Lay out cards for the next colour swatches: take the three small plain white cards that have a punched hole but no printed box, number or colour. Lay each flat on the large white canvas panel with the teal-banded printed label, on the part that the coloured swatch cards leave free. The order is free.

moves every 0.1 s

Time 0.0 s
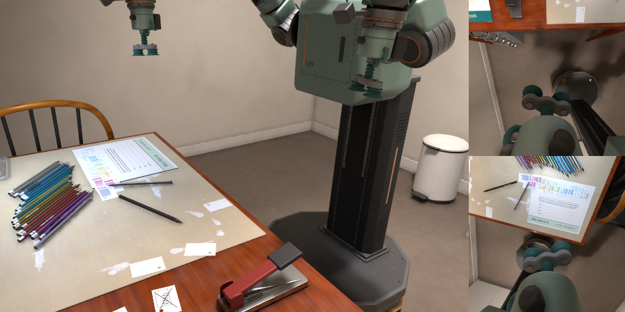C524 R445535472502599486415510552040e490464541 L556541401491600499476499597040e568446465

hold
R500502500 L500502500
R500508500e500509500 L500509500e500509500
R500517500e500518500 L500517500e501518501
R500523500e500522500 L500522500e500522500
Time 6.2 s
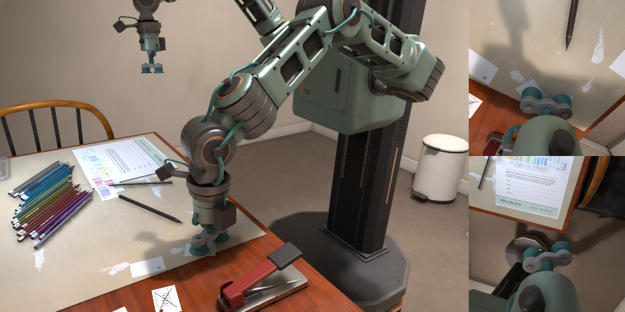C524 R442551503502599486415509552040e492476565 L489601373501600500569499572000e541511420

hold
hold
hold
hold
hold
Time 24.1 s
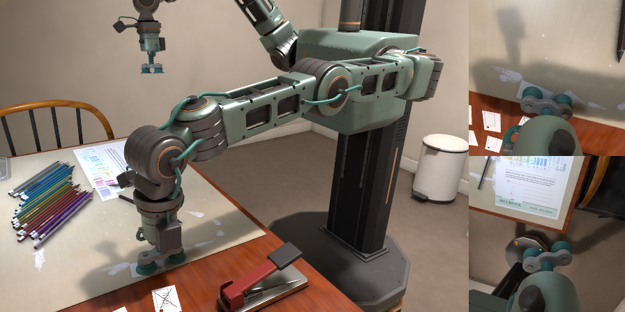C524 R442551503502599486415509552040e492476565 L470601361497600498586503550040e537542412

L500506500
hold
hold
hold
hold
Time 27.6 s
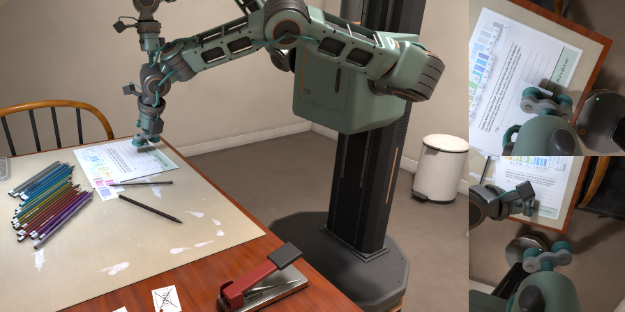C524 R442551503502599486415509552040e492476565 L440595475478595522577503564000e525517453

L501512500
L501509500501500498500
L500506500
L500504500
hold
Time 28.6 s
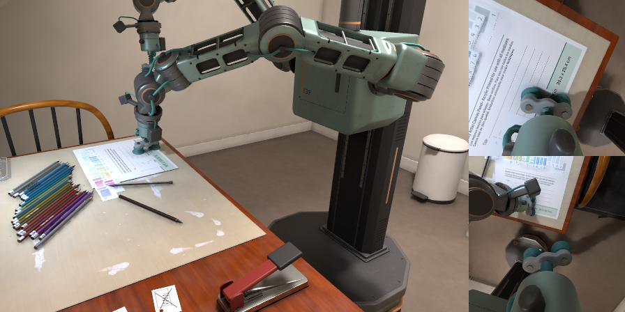C524 R442551503502599486415509552040e492476565 L440600475483596524577497564040e524522454

hold
L502491499500500502500
L502482499499499505500
L504479500497499510500
L506479500495498515500
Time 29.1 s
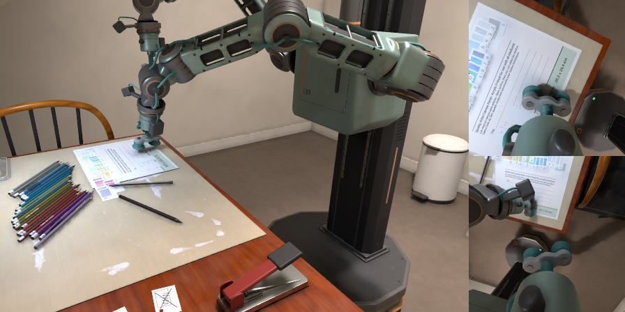C524 R442551503502599486415509551040e492476565 L440595475478595523577502564040e527514451

L508481500495498516500e519464493
L510483500495498516500e518468496
L512485500495497516500
L513486500495497516500
L514487500495498516500
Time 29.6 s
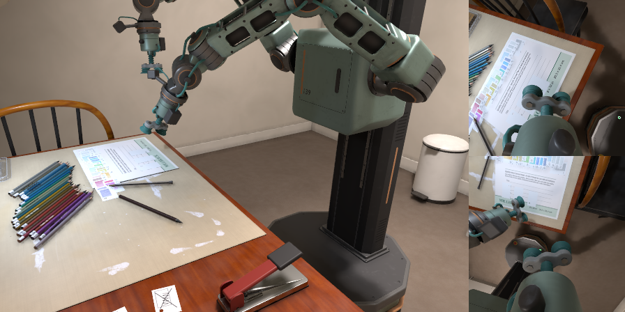C524 R442551503502599486415510552040e492476565 L447585475446584511567534566040e537497448

L515489500495498515500
L514491500495498515500
L513493500496498514500
L512494500497498510500
L511496499498499506500
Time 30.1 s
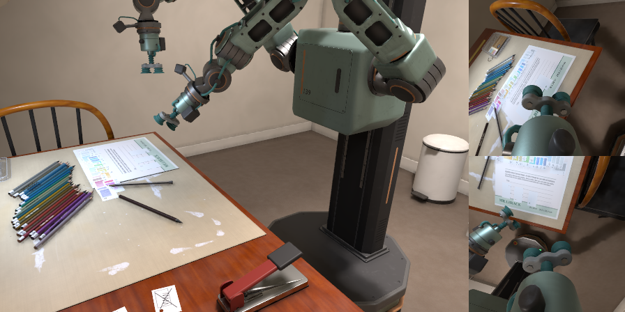C524 R442551503502599486415509551040e492476565 L454581475427568504554554565040e543489449

L506497500
L502499500
L500500500500500500500
hold
hold
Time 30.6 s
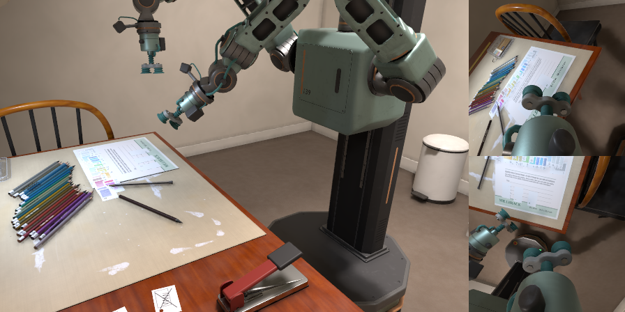C524 R442551503502599486415509552040e492476565 L456580475424565502551556565040e543488449

hold
hold
hold
hold
hold
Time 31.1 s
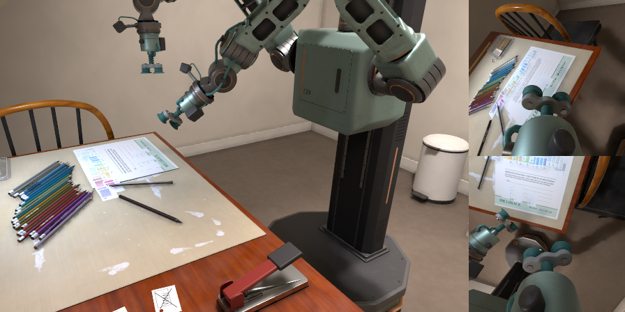C524 R442551503502599486415509552040e492476565 L456580475425566502551556565040e543488449

done
